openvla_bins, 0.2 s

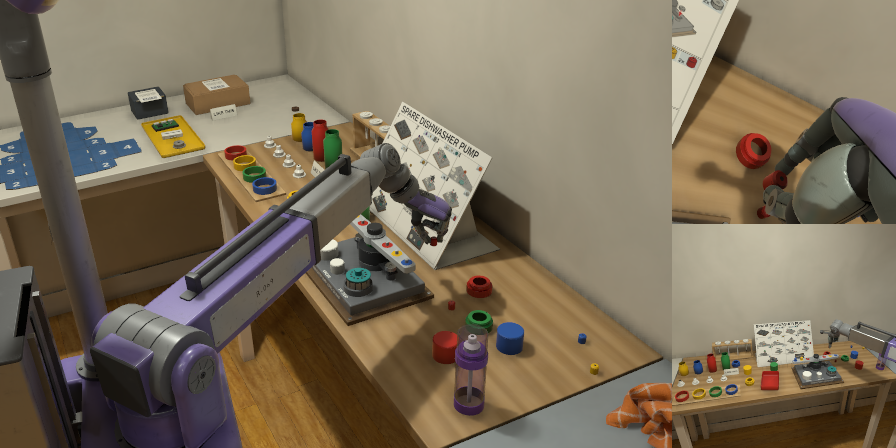R 212 31 1656, 6 86 50, 100 -7 2, 0, tips 15 38 121, 16 64 122, 7 33 70, -8 29 64, -17 31 56. Base. Camera 1856, -5 -86 -50

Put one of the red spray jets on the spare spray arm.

88 120 136 128 129 129 0 128 128 128 128 128 128 128 128 128 128 128 128 128 128 128 128 128 128
